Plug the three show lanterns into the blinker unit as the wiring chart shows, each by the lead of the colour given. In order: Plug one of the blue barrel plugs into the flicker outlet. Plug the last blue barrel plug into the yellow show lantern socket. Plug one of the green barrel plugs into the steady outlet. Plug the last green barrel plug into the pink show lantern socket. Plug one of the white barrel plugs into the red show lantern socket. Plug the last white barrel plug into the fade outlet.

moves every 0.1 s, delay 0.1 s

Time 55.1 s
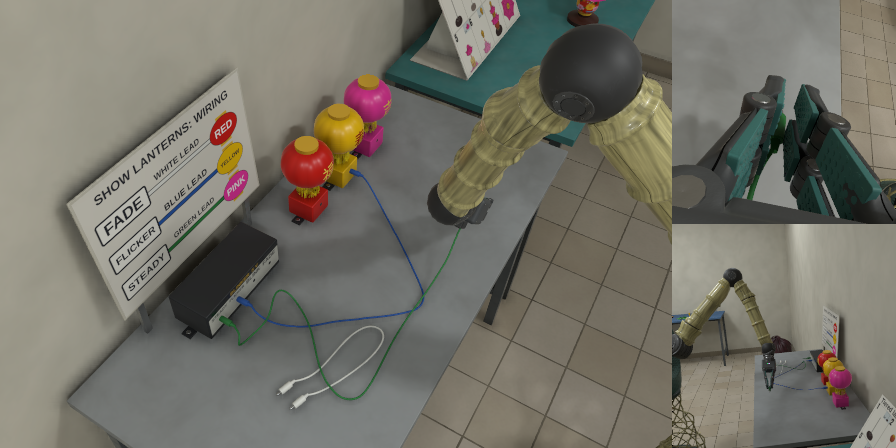C549 R584761495542572555580499440012e586610418

R493495521486493510500e539482536
R491495523486492510500e539486537
R490495525486490509500e541490541
R488495527488488506500e535495538
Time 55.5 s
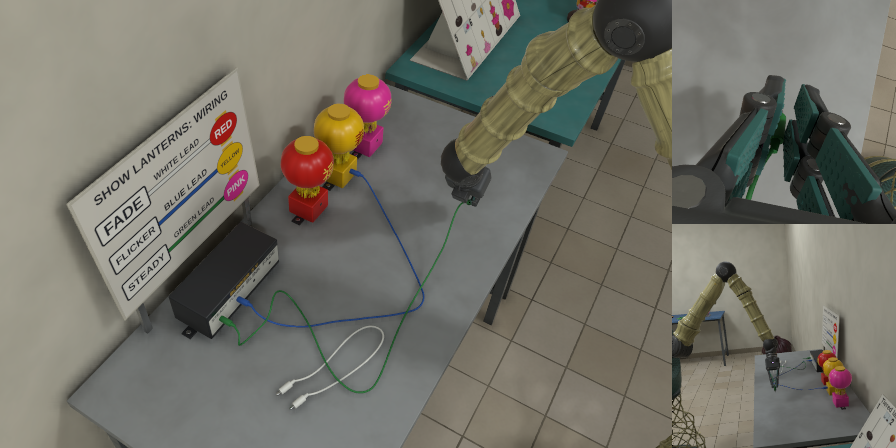C549 R581760505525588541586499449012e604604435

R486496528492486504500e526501532
R483497528496483503500e515504524
R483498528498481501500e505506516
R484499527500480500500e498507510
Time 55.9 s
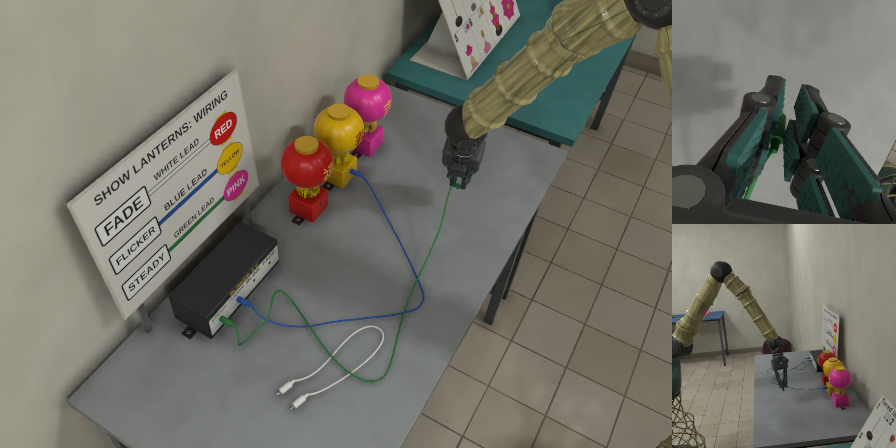C549 R575759517511593535595500470012e612605447

R485501524501481500500e496508508
R485501522502481500500e495507507
R486501520503481500500e494506505
R488503517505481501500e484506496
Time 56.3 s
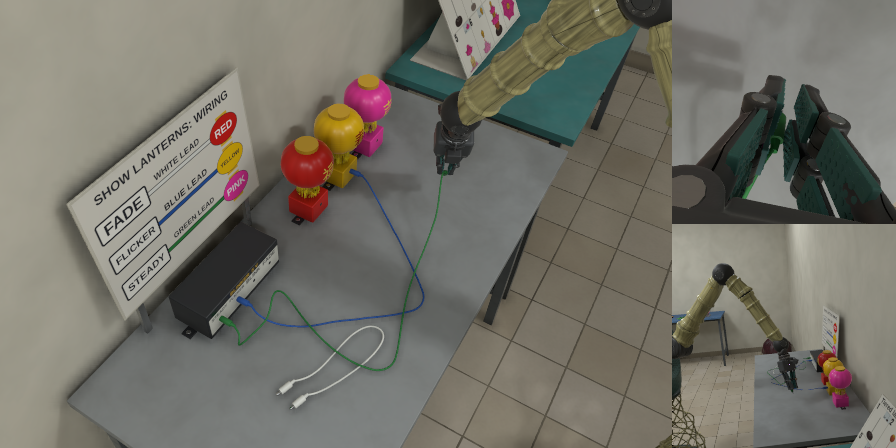C549 R567759529500593538600499502012e611609451

R489503514508482502500e475507486
R489502511510483502500e466508477
R491502509512484503500e456513468
R493502508512485504500e450518464
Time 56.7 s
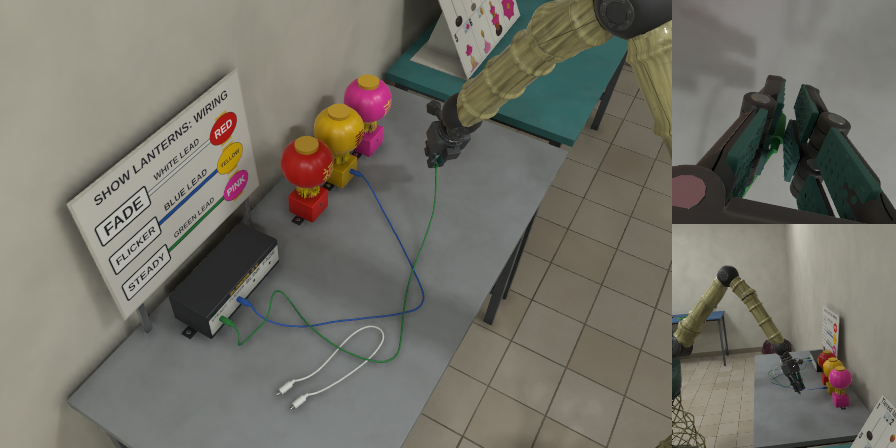C549 R563761534489588547597500524012e598613443

R494503507512486504500e448525464
R494503507512486505500e447531466
R495505507512486506500e449537471
R495505507512486507500e455540479
